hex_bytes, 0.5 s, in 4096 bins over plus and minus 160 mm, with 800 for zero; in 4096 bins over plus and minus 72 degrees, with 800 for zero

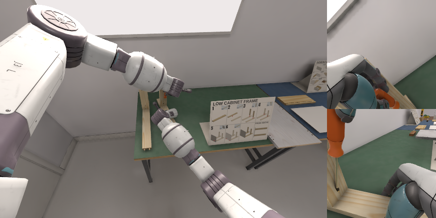R 38 718 627, -19 84 51, 94 1 34, 34, tips 22 20 153, 22 94 155, 9 55 79. L 21 518 673, -18 93 32, 12 35 -93, 11, tips 23 -44 152, 36 -77 155, 9 -72 153. Base. Head 2 46. Camera 1538, 0 72 70, 100 0 0

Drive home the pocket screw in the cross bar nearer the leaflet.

800800800800800800D747F87FF7F38008008008008008007ED7FA7F982B807A66FFF800800800800800800800800800800800800800800
